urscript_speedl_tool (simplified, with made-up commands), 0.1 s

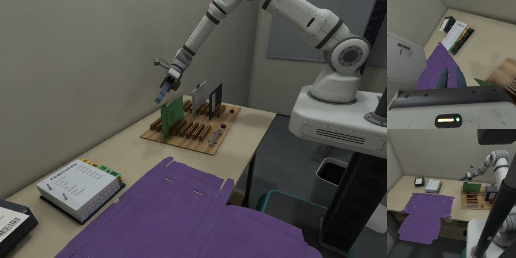R -148 310 769, -42 52 -74, -40 62 67, 17. Base. Camera 535, -1 51 86, 100 3 0

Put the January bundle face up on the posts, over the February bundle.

speedl(in_tool([-0.088, 0.087, -0.202, -0.11, -0.36, -0.48]), a=5)
rq_move(214)
set_base([0.000, 0.000, 0.00])
